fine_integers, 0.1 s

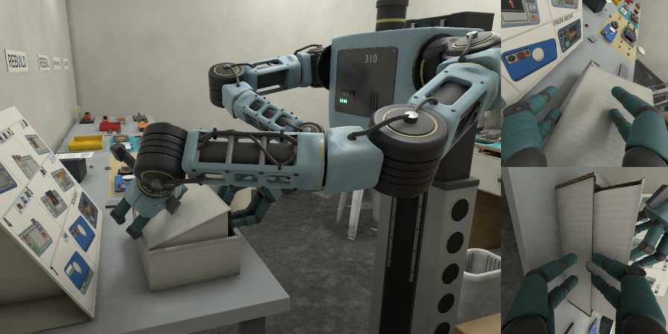R 443 29 889, 83 0 -56, 56 0 83, 19, tips 19 -18 131, 19 18 131, -19 18 131, -19 -17 131. L 592 27 917, 2 -79 -62, -82 -36 44, 75, tips 19 45 131, 19 -46 131, -19 -45 131, -19 46 131. Base. Camera 669 689 1166, -37 -89 -26, -92 38 0
44268,2876,88855,16387,16295,8637,1895,1865,-1752,13091,1857,1763,13083,-1857,1800,13057,-1857,-1741,13109,59194,2723,91710,20364,-10531,5375,7480,1860,4532,13138,1857,-4568,13128,-1857,-4533,13111,-1857,4574,13111,0,0,0

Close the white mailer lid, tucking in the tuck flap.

42520,2437,90055,16719,16631,8543,163,1865,-952,12791,1857,463,12683,-1857,500,12657,-1857,-341,12609,60238,3621,93512,20361,-10605,5424,5793,1860,3432,13138,1857,-3468,13128,-1857,-3333,13111,-1857,3374,13111,1,-1,-1
